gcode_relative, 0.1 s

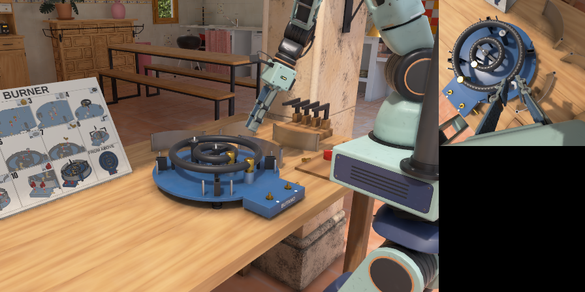R 434 72 144, 21 39 -90, 89 -46 1, 21. Base. Camera -341 820 462, 73 -59 -34, -63 -78 0

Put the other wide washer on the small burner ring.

G91 G1 X-0.6 Y28.9 Z2.5 A0.1 B-0.1 C3.3 S19.9
